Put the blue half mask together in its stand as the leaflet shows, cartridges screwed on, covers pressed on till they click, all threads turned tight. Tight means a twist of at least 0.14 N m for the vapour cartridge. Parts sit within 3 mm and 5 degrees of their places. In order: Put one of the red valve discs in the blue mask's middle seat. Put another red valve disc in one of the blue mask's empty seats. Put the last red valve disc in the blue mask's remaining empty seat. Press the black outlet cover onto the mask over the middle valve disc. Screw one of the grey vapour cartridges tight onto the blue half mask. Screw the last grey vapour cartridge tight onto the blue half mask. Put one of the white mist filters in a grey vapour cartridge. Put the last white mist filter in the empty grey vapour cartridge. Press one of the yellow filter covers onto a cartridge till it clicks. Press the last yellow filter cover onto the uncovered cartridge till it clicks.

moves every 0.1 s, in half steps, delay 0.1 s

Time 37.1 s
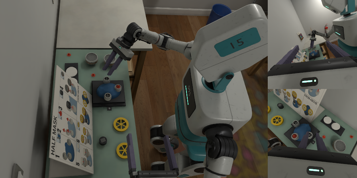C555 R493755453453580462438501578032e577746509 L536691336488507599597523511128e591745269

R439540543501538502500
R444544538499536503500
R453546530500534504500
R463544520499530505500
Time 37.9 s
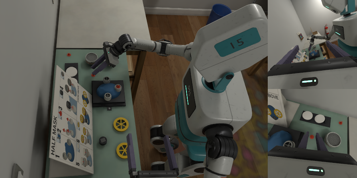C555 R476771464439578484475500597032e577753503 L536691336488507599597523511128e591745269

hold
hold
R496512498500502500500
R491522496
R492526498
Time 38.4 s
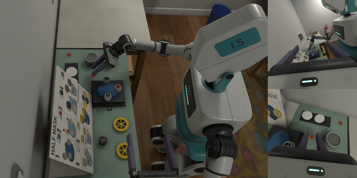C555 R475772464439578484476500597032e577753503 L536691336488507599597523511128e591745269

R497522499
R499514498
R500508500
hold
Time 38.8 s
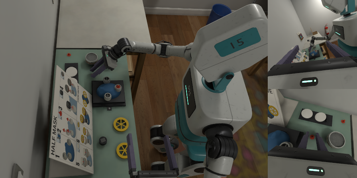C555 R474776464439578485476500597032e578755502 L536691336488507599597523511128e591745269

hold
R500500500500500500476
hold
hold
hold
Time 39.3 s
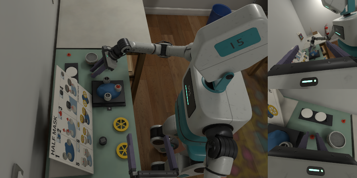C555 R474777464439578485476500597032e578755502 L536691336488507599597523511128e591745269

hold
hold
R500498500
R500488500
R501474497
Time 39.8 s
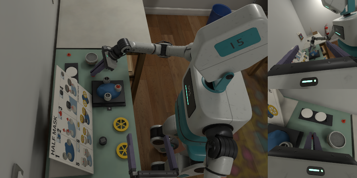C555 R474777464439578485476500597007e578755502 L536691336488507599597523511128e591745269

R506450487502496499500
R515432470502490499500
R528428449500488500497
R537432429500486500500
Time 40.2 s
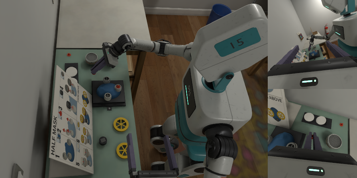C555 R476767461440578483473500596008e574752502 L536691336488507599597523511128e591745269

R544446414500484500500e464496475
R549460406499486498500e465502465
R550476403499486498500e469506463
R550488403500486500500e471506463
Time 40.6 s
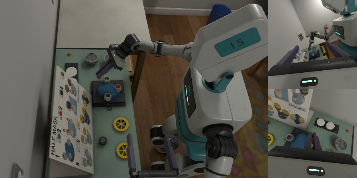C555 R485754443442578477463500593007e567750498 L536691336488507599597523511128e591745269

R547500410500486500500e476496479
R539508424500488500500e484494489
R526514450497492499500
R514516473497494499500
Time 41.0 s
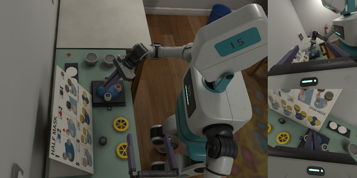C555 R495754423444578472454499589007e561750492 L536691336488507599597523511128e591745269

R506512490
hold
hold
R500500500
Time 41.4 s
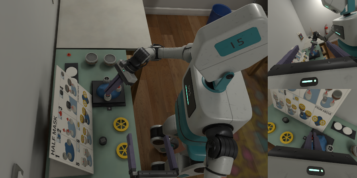C555 R497756420445578470452500588007e562751491 L536691336488507599597523511128e591745269

R500502500
R501510502
R502518503
R504520502
R503518501
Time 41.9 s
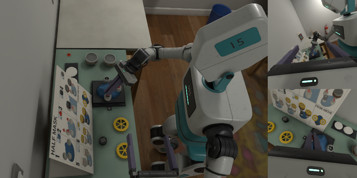C555 R497758420445578470452500588007e564752492 L536691336488507599597523511128e591745269

R500512500
R501510502502500499514
R501510502502500499500
hold
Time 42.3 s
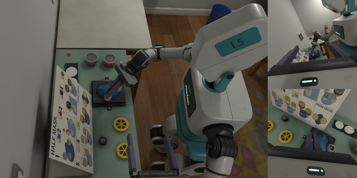C555 R498760420444577469452500588007e565753493 L536691336488507599597523511128e591745269

hold
hold
hold
R498498501 L500502500
